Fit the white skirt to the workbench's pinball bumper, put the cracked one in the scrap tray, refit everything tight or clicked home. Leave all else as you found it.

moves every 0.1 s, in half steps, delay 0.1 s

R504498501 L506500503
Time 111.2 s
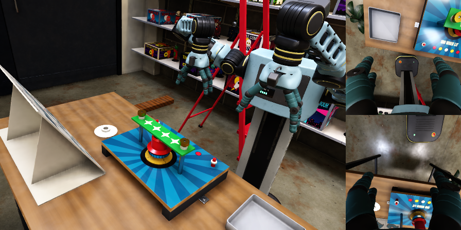C530 R533587470500600500580500440112t519434631i519566631m481566631r481434631e523547545 L568565379500600500420500560112t519566631i519434631m481434631r481566631e625544416

R502494500 L506496503
R502484500e500484498 L506484503e500486500
R502466500e500466498 L506468501e500468498
R504450501e500450498 L504450501e500452500
R504436501e500442498 L506438501e498444502
R504432501e501440496 L506432503e499442504
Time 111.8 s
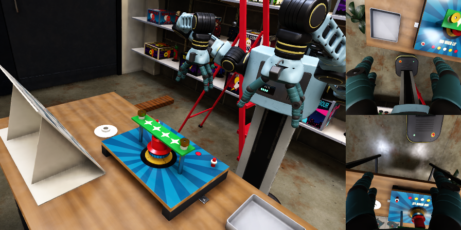C530 R533582470500600500580500440112t519434631i519566631m481566631r481434631e523543545 L568560379500600500420500561112t519566631i519434631m481434631r481566631e625539417

R504434501e501440496 L504436503e500442502
R504440501e500440498 L504440501e500444500
R504440501e500440498 L504442501e500444500
R502440500e500442498 L504442501e500444500
R504440501e500442498 L504442501e500444500
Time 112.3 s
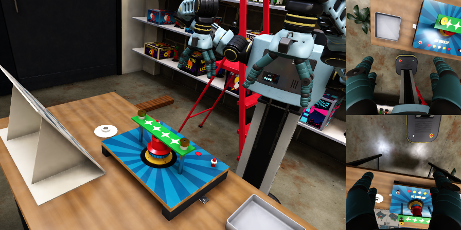C530 R533569470500600500580500440112t519434631i519566631m481566631r481434631e523530544 L568547379500600500420500560112t519566631i519434631m481434631r481566631e625526417

R504448501e500444500 L504446501e500446498
R504460501e500450500 L504460501e501454494
R502476500 L504476501
hold
hold
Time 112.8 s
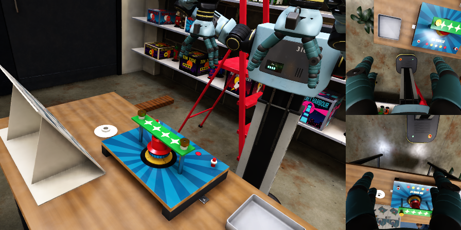C530 R533559470500600500580500440112t519434631i519566631m481566631r481434631e523519545 L568537379500600500420500560112t519566631i519434631m481434631r481566631e625515417

hold
hold
hold
L506500503 B504496498
B510489495
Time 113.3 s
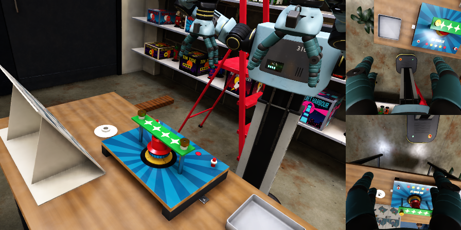C530 R533558470500600500580500440112t519434631i519566631m481566631r481434631e523519545 L568536378500600500420500561112t519566631i519434631m481434631r481566631e625515417

B518480491
B526472487
B534464484
B539458481
B543453479
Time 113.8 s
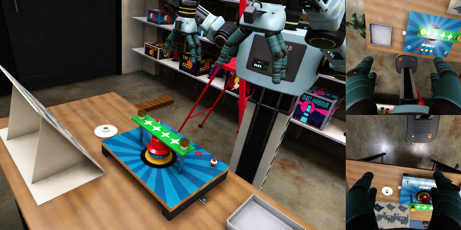C530 R514558473500600500577500436112t519434631i519566631m481566631r481434631e510518547 L545537380500600500423500564112t519566631i519434631m481434631r481566631e607515416

B545450478
B546448477
B546449477
B545451478
B542454480
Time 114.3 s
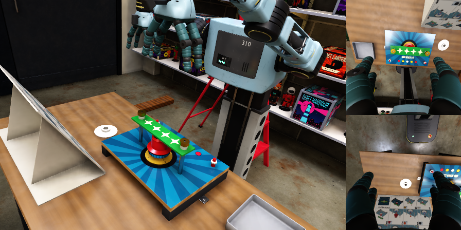C530 R477558481500600500572500430112t519434631i519566631m481566631r481434631e479519555 L500536386500600500428500570112t519566631i519434631m481434631r481566631e566515417

B537459482
B531466485
R510496501 B525474488
B517482492
B508491495
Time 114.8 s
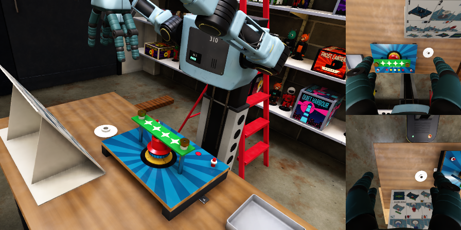C530 R452559489501600500568499426112t519434631i519566631m481566631r481434631e457518563 L469536392500600500432500574112t519566631i519434631m481434631r481566631e535515419

hold
hold
hold
hold
hold
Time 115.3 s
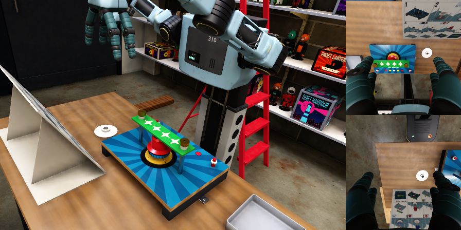C530 R451558489500600500567500426112t519434631i519566631m481566631r481434631e454518564 L468536392500600500433500574112t519566631i519434631m481434631r481566631e531515420

hold
hold
hold
hold
hold
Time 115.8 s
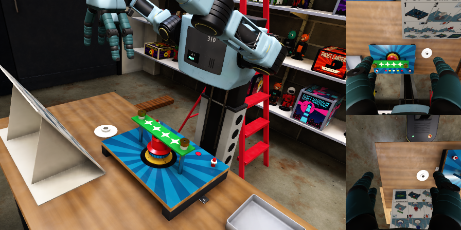C530 R451558489500600500567500426112t519434631i519566631m481566631r481434631e454519564 L468536393500600500433500574112t519566631i519434631m481434631r481566631e531515420

hold
R507502491t500508500i500492500m500492500r500508500 L512508498500510500500t500492500i500508500m500508500r500492500
R513504480t500512500i500488500m500488500r500512500e493494481 L525516493500520500500t500488500i500512500m500512500r500488500
R518506470t500511500i500489500m500489500r500511500e490492472 L538524489500528500500t500489500i500512500m500512500r500488500
R527512447500498500500t500511499i500490499m500490499r500511499 L559540482502546502500t500489500i500511500m500511500r500489500
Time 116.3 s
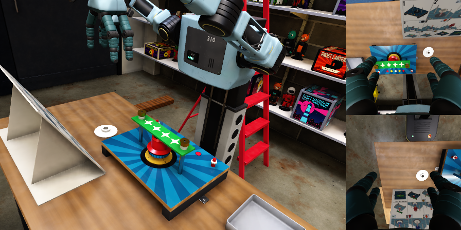C530 R451559488500600500567500426098t519443631i519557632m481557632r481443632e454518563 L469538392501600499438501578099t519557631i519442631m481442631r481558631e535514412

R537520422t500511500i500489500m500489500r500511500 L580558479502570500500t500489500i500511500m500511500r500489500
R546528401500496500500t500511500i500489500m500489500r500511500 L601574473502592500500t500489500i500511500m500511500r500489500
R552530388t500512500i500488500m500488500r500512500 L611582469502602500500t500489500i500511500m500511500r500489500
R554530384498496500500t500505500i500489500m500489500r500511500 L613584467502604500500t500491500i500511500m500511500r500489500
R554530384t500505500i500496500m500496500r500504500 L613586467502606498500t500493499i500511499m500511499r500489499
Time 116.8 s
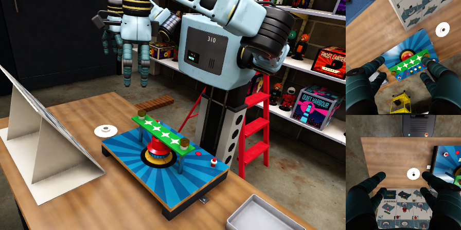C530 R459564469500600501569501427065t519460631i519542631m481542631r481458631e452510547 L486552387499600499490501599067t519541631i519458631m481458631r481542631e558519389

R554532386496496499500t500503500i500496500m500496500r500504500e514466379 L611586469503606496500t500499500i500501500m500501500r500499500
R552532386t500508499i500491499m500491499r500509499e523472376 L611586469503606496500t500491499i500513498m500513498r500487498
R552532386496496501500t500501500i500499500m500499500r500501500 L609586470502604498500t500499500i500499500m500499500r500501500
R552532386i500499500m500499500r500500499 L609586468500604498500t500501500i500499500m500499500r500501500
R552532386i500502500m500502500r500498500 L595574473500592498500
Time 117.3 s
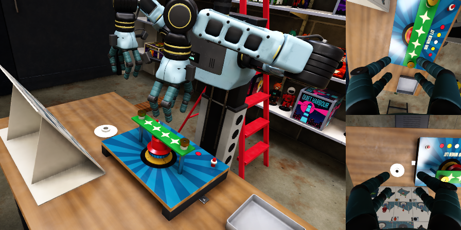C530 R470571445500600501570501429053t519466631i519535631m481535631r481466631e455504521 L510570380499600500562501578050t519533631i519467631m481467631r481533631e582531377

R550532386498496500500t500499500r500499500 L576558478500574498500t500502500r500502500
R550532388 L548536488500546498500i500499500m500499500
R549532392496496499500 L525518497500524498500
R543528407
R534522428
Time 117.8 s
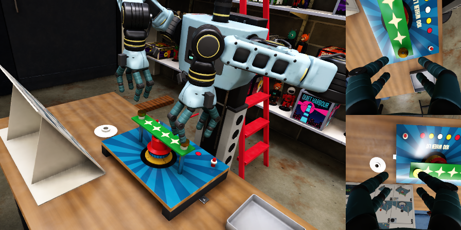C530 R481578420500600502572501431056t519464631i519536631m481536631r481464631e463508495 L522580376499600500589501546056t519536631i519464631m481464631r481536631e598538377

R520512454
hold
hold
hold
hold
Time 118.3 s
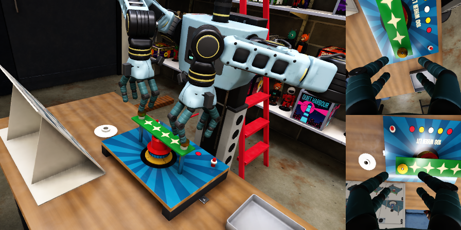C530 R484580412500600500572500431056t519464631i519536631m481536631r481464631e468513486 L522580376500600500589500545056t519536631i519464631m481464631r481536631e598538377

hold
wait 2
R501498506 L501498504
hold
hold
R499498504 L499498504
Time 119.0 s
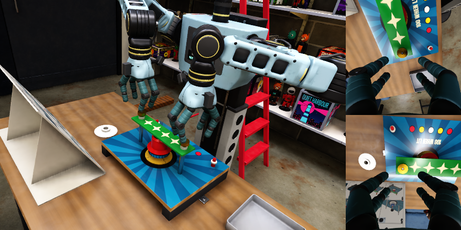C530 R484580412500600500572500431056t519464631i519536631m481536631r481464631e468512487 L522580376500600500589500545056t519536631i519464631m481464631r481536631e598538377

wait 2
R499512504t500508500i500492500m500492500r500508500 L497508504t500492500i500508500m500508500r500492500
R499524504t500503500i500496500m500496500r500504500 L493518505500502500500t500497500i500504500m500504500r500496500
R499538504t500509499i500486498m500486498r500514498 L493532505t500491499i500514498m500514498r500486498e494502499
R500542502t500505500i500495500m500495500r500505500 L495542503t500495500i500505500m500505500r500495500
R498542502t500505500i500496500m500496500r500505500 L498542502i500505500m500505500r500496500
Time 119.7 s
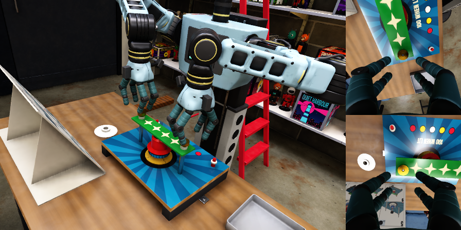C530 R484583412500600500572500431045t519469631i519530631m481530631r481470631e468514486 L521583376500600500589500545045t519531631i519470631m481470631r481530631e597539377

R499536504t500504499i500494499m500494499r500506499 L502538502t500496499i500506499m500506499r500494499
R499526504t500511497i500482495m500482495r500517495 L501528504t500489497i500517495m500517495r500483495
R501518504t500503500i500496500m500496500r500503500 L501516504t500497500i500504500m500504500r500497500
R499508504t500507499i500491498m500491498r500509498 L499508504t500493499i500509498m500509498r500491498
Rt500511497i500483494m500487495r500514495 Lt500490497i500516494m500514495r500486495
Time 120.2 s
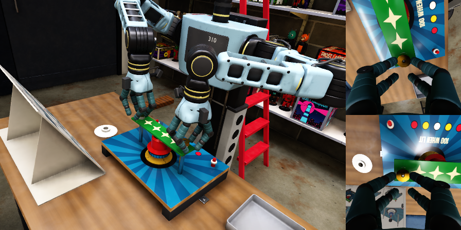C530 R484590412500600500572500431023t519479629i519519629m481516628r481484628e467516485 L521591376500600500590500545023t519520629i519482629m481484628r481516628e598540376

Rt500515494i500477490m500480491r500520491 Lt500485495i500523490m500520491r500480491
Rt500513495m500485493r500515493 Lt500487495i500521491r500485493
Rt500516495i500474489m500488495r500512495 Lt500484495i500524490m500512495r500489495
Rr500511496
hold
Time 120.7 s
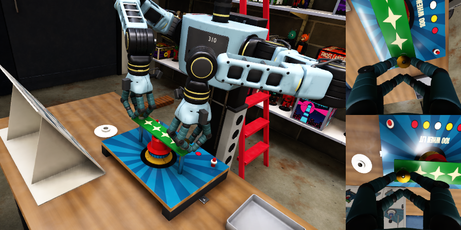C530 R484591412500600500572500431020t519482629i519518630m481506625r481494625e467517485 L521591376500600500590500545019t519519629i519483629m481495625r481506625e598540376

Rr500511495 Lr500489495
hold
R500500502500498500500 L501498504500498500500
R502500502500490500500 L501498504500490500500
R502500500500480500500 L503500505500480500500
R504500501500462500500 L505500507500464500500
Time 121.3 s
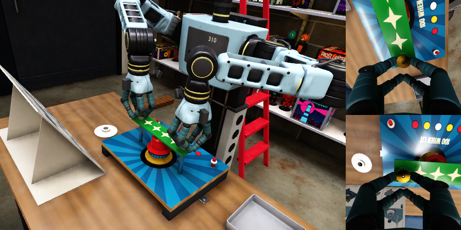C530 R484591412500600500574500433020t519482630i519518630m481506626r481494626e467517485 L521591377500600500588500547019t518518630i519483630m481495626r481506626e598540377

R508500499500444500500 L507500509500444500500
R514498498500410500500 L510498514500410500500
R518498498500380500500 L511498520500380500500
R522498501500360500500 L511498524500360500500e504496503
R524500505498352500500e495520495 L506498527500352500500e502492500
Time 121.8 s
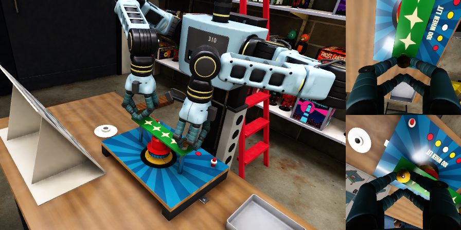C530 R487591411500600500599500486019t519482630i519518630m481506626r481494626e466520484 L523591378499600500547500588019t518518630i519483630m481495626r481506626e600541377

R523500511498350500500 L502498529500350500500
R520498515498350500500 L496500528500350500500i500525488
R517498521500350500500 L491500525500350500500
R513500522500350500500 L487498524500350500500
R509500525500350500500 L481498520502350500500e480492497
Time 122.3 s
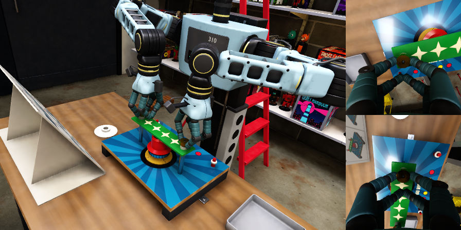C530 R491591413500600500557500582019t519482630i519518630m481506626r481494626e464523484 L523591383500600500442500582019t518518630i519482630m481495626r481506626e599540377

R504498527500350500500 L479500517502350500500e478492497
R498498528500352500500 L476500511500350500500e472486498
R493498525500350500500 L475500507500350500500
R489500525500350500500 L476498501500350500500
R485498522500350500500 L476498497500350500500
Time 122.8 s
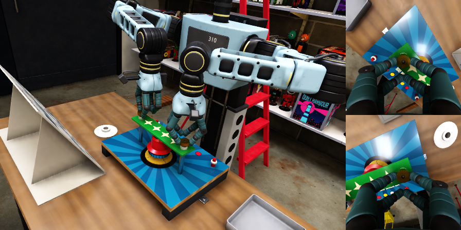C530 R491591418500600500452500588019t519482630i519518630m481506626r481494626e460527487 L519591385500600500401500485019t519518630i519482630m481495626r481506626e595538376

R479498517500350500500 L479498491500350500500
R478498513502350500500 L482500487500350500500
R477498507500350500500e491514507 L486498484500350502500e490494499
R475500503500350500500 L491498481498350500500e492490501
R476500497500350500500 L497498479498350500500
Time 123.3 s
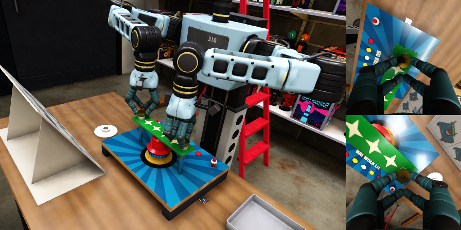C530 R487591420500600500400500496019t519482630i519517630m481506626r481494626e456531490 L515591382500600500470500405019t519518630i519483630m481495626r481506626e591538376

R479498493500350500500 L501498480500350500500
R482498487500350500500 L507498481500350502500
R486498486500358500500t500512496i500481492m500492496r500508496 L510498483500358500500t500488496i500519492m500508496r500492496
R491500491500400500500t500504499i500493498m500497499r500503499 L510498489498398500500t500496499i500507498m500503499r500497499
R496500497500446500500t500499500i500501500m500501500r500499500 Lt500501500i500499500m500499500r500501500
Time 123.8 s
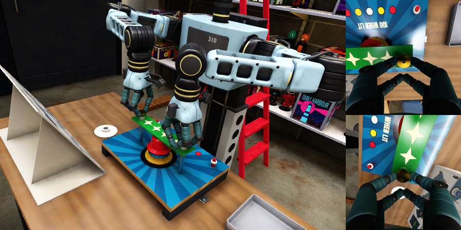C530 R483591417500600500457500410019t519482630i519518630m481506626r481494626e455534489 L516591377500600501570500429020t519518630i519483630m481495626r481506626e592537376

R498500502t500497500i500503500m500503500r500497500 L502500500498482500500t500503500i500497500m500497500r500503500
Rt500495500i500505500m500505500r500495500 L500500502t500505500i500495500m500495500r500505500
Rt500493500i500506500m500512502r500487502 Lt500506500i500493500m500487502r500512502
R501498504500508500500t500496500m500514503r500486503 L499498504500508500500i500495501m500486504r500513504
R505498509500546500500t500498501m500512504r500487504 L497498510500546500500t500502501m500487504r500512504e492492501
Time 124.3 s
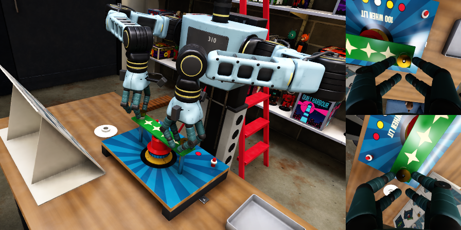C530 R483591417500600500470500404032t519475630i519524631m481514628r481486628e455535489 L516591377500600500580500440032t519525630i519477630m481486627r481514627e593537376

R508498515500590500500m500508503 L492498515500592500500r500508503
R513500520500624502500m500505502r500495502e497484510 L489498521500626500500m500495501r500505501
R516498518500636502500e499480508 L491498523500638500500r500503501
R520498515500640500500m500502500e501482504 L496498526500640500500
R521498511500640500500e504486501 L501498524500640500500
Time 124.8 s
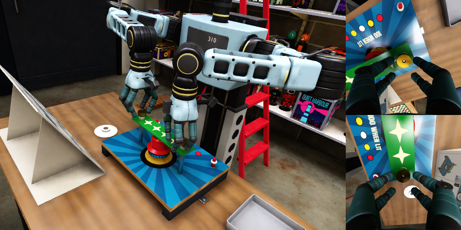C530 R485591420500600500415500448035t519475631i519526631m481524631r481475631e455533490 L514591380500600500519500402035t519526631i519475631m481476631r481525631e591536376

R522498505500640500500e509486495 L505498525500640500500m500499500
R522500503500638500500e511484491 L509500523500642500500
R521500497500638500500 L513500520500642500500
R521500493498638500500 L518498519500642500500
R518498488500640500500 L520498513500640500500
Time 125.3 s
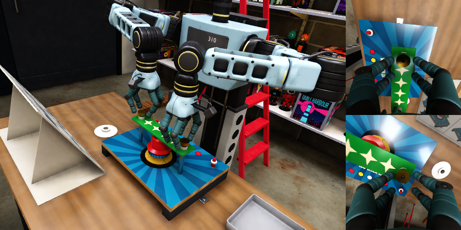C530 R489591420500600501411500546035t519475631i519526631m481525631r481475631e457529489 L516591384500600500424500435035t519526631i519475631m481475631r481525631e592537376

R514498486500640500500 L523498511500640500500
R510498483500640500500 L522498505500640500500
R506498483500638502500 L522500501500640500500e518502502
R502498482500638502500 L521500495500642500500
R498498482500638502500e522482489 L519498491500642500500
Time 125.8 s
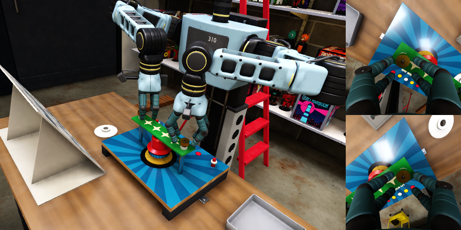C530 R492591416500600501495499600035t519475631i519526631m481525631r481475631e461527486 L521591385500600500405500533035t519526631i519475631m481475631r481525631e596539376

R492500483498640500500e520482489 L518498488500642500500
R488498484498640500500 L514498484500640500500
R484500488498640500500 L508498483500640500500
R481498491500638500500 L505498480500640500500
R480498495500638500500 L498498482498642500500
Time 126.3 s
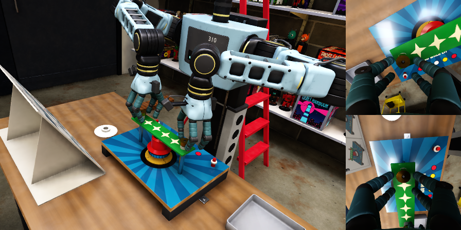C530 R490591412500600500583500556035t519475631i519526631m481525631r481475631e465523484 L524591382500600500481499598035t519526631i519475631m481475631r481525631e600540377

R478498499500638500500 L496500481498642500500e494500499
R479498503500640500500 L490500483498642500500e488496498
R479498507500640500500 L488498484500640500500
R480498513500638500500 L484498488500640500500
R482498516500630500500t500506500i500495500m500494500r500506500 L483498494500634500500t500493500i500506500m500505500r500494500
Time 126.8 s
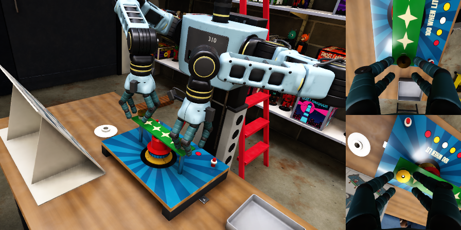C530 R485591411500600500590500457035t519475631i519526631m481525631r481475631e466519484 L522591377500600500575500566035t519526631i519475631m481474631r481525631e599540377

R488498513500592500500t500512500i500489500m500488500r500511500 L486498496500596500500t500488500i500512500m500511500r500488500
R495500509500550500500i500489500 Lm500511501
Rt500506500i500496500m500495500r500506500 L498498502t500496498i500505498m500505499r500494498
Rt500505498i500496499m500497499r500504498 Lt500490495i500514494m500511495r500488494
Rt500511495i500485494m500488494r500513494 Lt500484492i500524488m500519490r500480489
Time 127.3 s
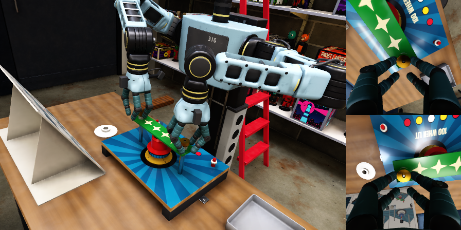C530 R483591413500600500557500418021t519482632i519520631m481515631r481485631e467516486 L520591376500600501598500519022t519519632i519481631m481484631r481514630e596541376

Rt500518492i500475489m500479489r500522489 Lt500488495i500517492m500511494r500488494
Rt500519491i500473487m500478488r500522488 Lt500491497i500513495m500502499r500498499
R502498502500492500500m500485492r500515492 L501498504500492500500t500488495i500517493m500504498r500497498
R506498497500452500500 L507498507500452500500t500486495i500519492m500507497r500494497
R513498492500406500500 L515498510500406500500t500485494i500522490m500510495r500491495
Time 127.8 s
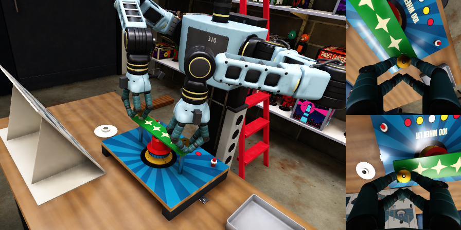C530 R483591413500600500559500420019t519484631i519519631m481506627r481495627e467516486 L520591376500600501598500522020t519519630i519483630m481492626r481505626e596541376

R519498491500372500500 L518496515500372500500t500487495i500519492m500507497r500494497e518496502
R523498495500358500500 L518496519500358500500t500485494i500522490m500509496r500492496e514490504
R524498499500354500500e499520490 L513496522500356500500t500484494i500523489m500510495r500490495
R525498505498354500500 L511496526500354500500
R525498509498354500500 L504496527500354500500
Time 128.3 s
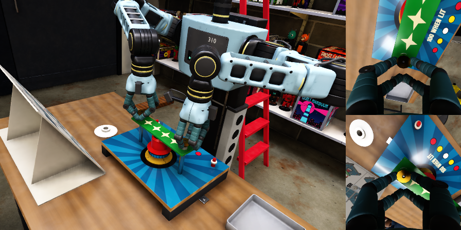C530 R487591411500600500600500500019t519484631i519518631m481506627r481495627e466521484 L523591379500600500540500591020t518518630i519483630m481493626r481505626e600540377

R522498515500354500500 L500496528500354500500r500491495
R520498519500354500500 L494496527500356500500
R515498522500354500500 L491496525500356500500
R511498526500354500500 L485496522500356500500
R506498527500356500500 L481496520500354500500
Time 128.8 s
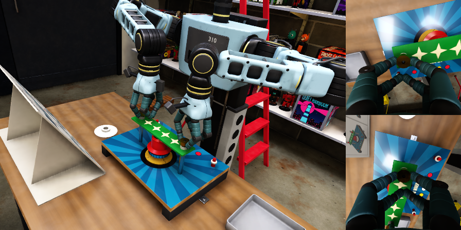C530 R491591413500600500547500588019t519484631i519518631m481506627r481495627e464524484 L523591383500600500439500579020t518518630i519482630m481493626r481505626e599539377

R500498528500356500500 L480496515500354500500
R494498527500356500500 L478496511500354500500e474490498
R490498527500356500500 L477496505500356500500e476488499
R485498524500356500500 L476496501498356500500e478486499
R481498522500356500500 L478496497498356500500
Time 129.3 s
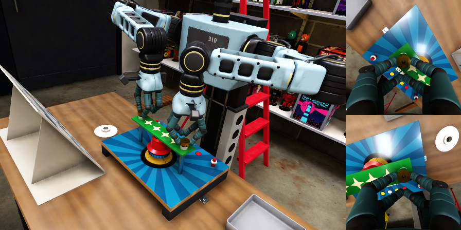C530 R491591418500600500445500583019t519483631i519518631m481506627r481495627e459528487 L519591385500600501401500484020t518518630i519482630m481493626r481505626e595538376

R477498517500356500500 L479496491498354500500
R476498511500354500500e488512511 L484496488500354500500
R475498507500356500500 L486496484500356500500
R474498500500356500500 L492496483498356500500
R476498497500356500500 L496496481498356500500e494490501
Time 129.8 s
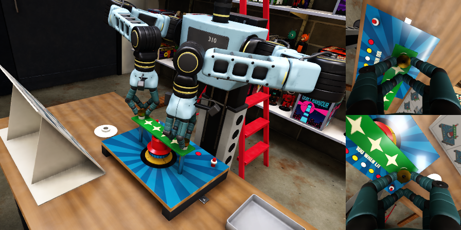C530 R487591420500600500400500491019t519484631i519518631m481506627r481495627e456531490 L515591382500600501467501406020t518518630i519482630m481493626r481505626e591537376

R477498491500356500500 L500496482498354500500t500485494i500524488
R482498487500356500500 L504496482498354500500
R484498484498356500500 L510496483498354500500
R490498483498362500500t500514495i500480492m500489495r500511495 L514496486500364500500t500488495i500518492m500507496r500493496
R494498487498402500500t500505499i500493498m500496499r500504499 L511496491500402500500t500496499i500506498m500502499r500498499
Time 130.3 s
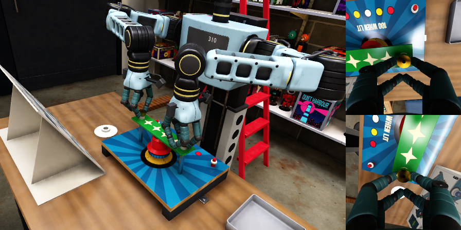C530 R483591418500600500460500408019t519483631i519518630m481506627r481495627e455534489 L516591377500600500567500426020t519518630i519483630m481493626r481505626e592536376

R499498494500448500500t500499500i500501500m500501500r500499500 Lt500501500i500499500m500499500r500501500
R500498500t500497500i500503500m500503500r500497500 Lt500503500i500497500m500497500r500503500
Rt500495500i500505500m500505500r500495500 Lt500504500i500495500m500495500r500505500
Rt500492500i500509500m500513502r500486502 Lt500506500i500493500m500488502r500513503
R499498504500508500500t500494500i500506500m500514503r500485503 L499498504500508500500i500495500m500487503r500514504
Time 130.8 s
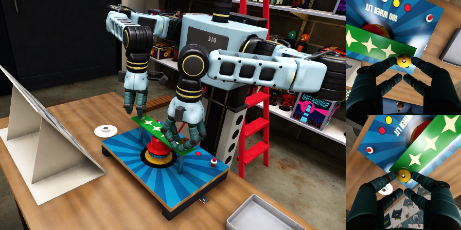C530 R482590416500600500492500400027t519479631i519522631m481510628r481491628e456536488 L517590376500600500587500452028t519523631i519479630m481489627r481509626e593536376

R503498510500548500500t500497500i500502500m500512503r500487503 L495498509500548500500t500502500m500488503r500513504
R506498517500594500500m500508502r500492502 L490500515500592500500i500499501m500492503r500509503e484494500
R509500521498628502500 L487500520500628500500
R513500522500642502500r500497500e497482510 L489498523500640500500r500503501
R517498521500644500500r500498500e499480508 L495498525500644500500
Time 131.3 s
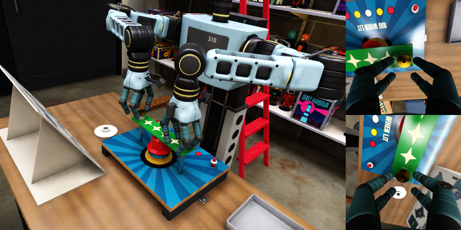C530 R483590418500600500442500418036t519474631i519526631m481524631r481476631e455535489 L515591378500600500551500414036t519526631i519474631m481475631r481524631e592536376

R520498515500646500500m500501500 L498498526500644500500m500499500
R523498511500644500500 L505500525500646500500r500501500
R524498505500644500500 L507498523500646500500
R522498501500644500500 L511498522500644502500
R521498495498646500500 L515498520500644500500e514502500
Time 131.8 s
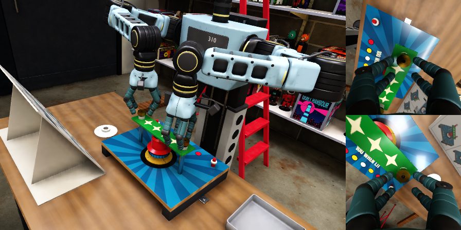C530 R488590420500600501401500512036t519474631i519526631m481525631r481475631e456531490 L515590383500600500448500415036t519526631i519474631m481474631r481525631e591537376

R519500491498646500500 L520498517500644500500e518502500
R518500488500646500500 L523498511500644500500e520504501
R514498486500644500500 L523498507500644500500e522506501
R509498481500644500500 L524498501500644500500e518506502
R505498480500644500500e524482483 L523500497500644500500e520506503
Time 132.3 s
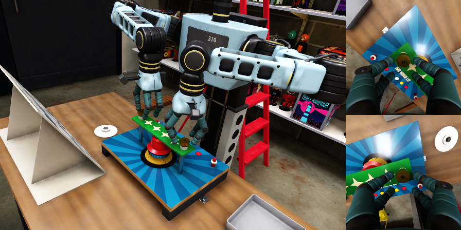C530 R492590417500600500463500593036t519474631i519526631m481525631r481475631e459528487 L519590385500600500400500504036t519526631i519474631m481474631r481525631e595538376

R499498480500644500500 L521500493500644500500e518506502
R495498481500644502500 L518498488500646500500
R490498483500644502500 L514498486500646500500
R486500486500646502500 L508498483500644500500
R481498489498646500500 L505498480500644500500
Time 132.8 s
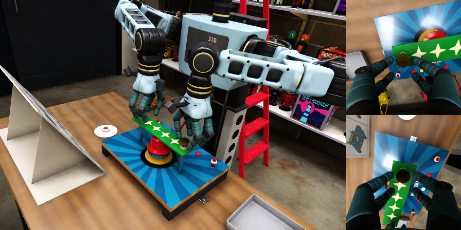C530 R491590413500600501564500577036t519474631i519526631m481525631r481475631e464524484 L523590383500600500456500590036t519526631i519474631m481474631r481525631e599539377

R478498495498644500500 L501498480500644500500e500500500
R478498499498644500500 L497498479500644500500
R477498503500644500500 L492498483498644500500
R477498507500644500500 L488500484498646500500
R480498511500644500500 L484500488500646500500
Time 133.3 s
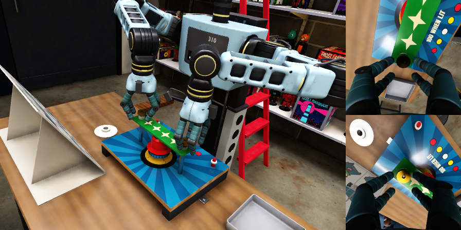C530 R486590411500600500598500480035t519474631i519526631m481525631r481475631e466521484 L523590378500600500558500582036t519526631i519474631m481474631r481525631e600540377

R482498516500636500500t500506500i500494500m500494500r500506500 L481498491500638500500t500495501i500506500m500506500r500494500e478496497
R488500513500598500500t500512500i500488500m500488500r500512500 L486498496500596500500t500489501i500512500m500512500r500488500e484496498
L492498501500550502500t500489500
Rt500505498i500493498m500493498r500507498 Lt500495498i500508498m500507498r500493498
Rt500510495i500484493m500486494r500514494 Lt500490495i500516493m500513494r500487494
